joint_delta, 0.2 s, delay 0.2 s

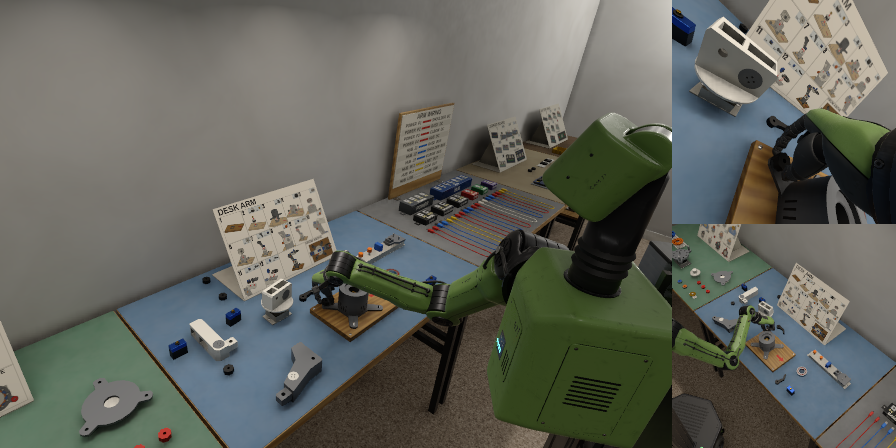R joints 14 34 94 -89 41, 496 -461 42, -15 -14 -98, 67 -74 0, 1, tips 1 36 125, 28 60 126, 7 44 72, -10 41 64. Torso joints 700. Base. Camera 323 517 826, 14 -88 -46, -98 -19 6

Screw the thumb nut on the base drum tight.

R500500500500500499t513507498i493492496m500500500r500500500 B500500500
